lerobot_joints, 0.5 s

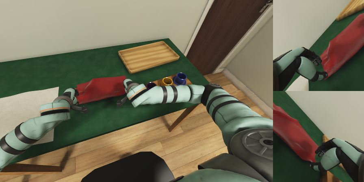R joints 50 46 -61 122 38 -104 113, 495 -117 44, 27 0 -96, 96 -3 27, 29, tips 13 19 104, 18 60 105, 3 60 105. L joints 39 43 -46 120 32 -94 93, 513 136 44, 28 -1 -96, -96 3 -28, 30, tips 12 -18 104, 18 -61 105, 3 -60 105. Torso joints 218. Base. Camera 149 -26 531, 54 -23 -81, -32 -94 5
{"right_j1.pos": 50.4, "right_j2.pos": 45.5, "right_j3.pos": -60.5, "right_j4.pos": 122.3, "right_j5.pos": 38.1, "right_j6.pos": -103.5, "right_j7.pos": 113.2, "right_grip.pos": 36, "right_thumb_x.pos": 13.0, "right_thumb_y.pos": 18.8, "right_thumb_z.pos": 104.2, "right_index_x.pos": 18.0, "right_index_y.pos": 60.5, "right_index_z.pos": 105.3, "right_middle_x.pos": 3.2, "right_middle_y.pos": 59.9, "right_middle_z.pos": 104.9, "left_j1.pos": 39.4, "left_j2.pos": 42.6, "left_j3.pos": -46.0, "left_j4.pos": 120.2, "left_j5.pos": 32.4, "left_j6.pos": -93.6, "left_j7.pos": 92.9, "left_grip.pos": 37, "left_thumb_x.pos": 12.4, "left_thumb_y.pos": -18.2, "left_thumb_z.pos": 104.2, "left_index_x.pos": 18.0, "left_index_y.pos": -60.5, "left_index_z.pos": 105.4, "left_middle_x.pos": 3.4, "left_middle_y.pos": -60.4, "left_middle_z.pos": 105.1, "t1.pos": 218.1, "forward.pos": 0.0, "left.pos": 0.0, "turn_left.pos": 0.0}

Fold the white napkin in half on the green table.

{"right_j1.pos": 58.6, "right_j2.pos": 50.6, "right_j3.pos": -50.4, "right_j4.pos": 123.8, "right_j5.pos": 69.4, "right_j6.pos": -111.7, "right_j7.pos": 109.2, "right_grip.pos": 74, "right_thumb_x.pos": 13.0, "right_thumb_y.pos": 3.2, "right_thumb_z.pos": 104.2, "right_index_x.pos": 18.0, "right_index_y.pos": 75.7, "right_index_z.pos": 105.4, "right_middle_x.pos": 3.1, "right_middle_y.pos": 75.6, "right_middle_z.pos": 104.9, "left_j1.pos": 43.2, "left_j2.pos": 52.6, "left_j3.pos": -31.8, "left_j4.pos": 124.7, "left_j5.pos": 67.0, "left_j6.pos": -107.5, "left_j7.pos": 90.8, "left_grip.pos": 74, "left_thumb_x.pos": 12.4, "left_thumb_y.pos": -2.8, "left_thumb_z.pos": 104.2, "left_index_x.pos": 18.0, "left_index_y.pos": -75.3, "left_index_z.pos": 105.5, "left_middle_x.pos": 3.4, "left_middle_y.pos": -76.0, "left_middle_z.pos": 105.2, "t1.pos": 218.0, "forward.pos": 0.0, "left.pos": -0.1, "turn_left.pos": 0.0}
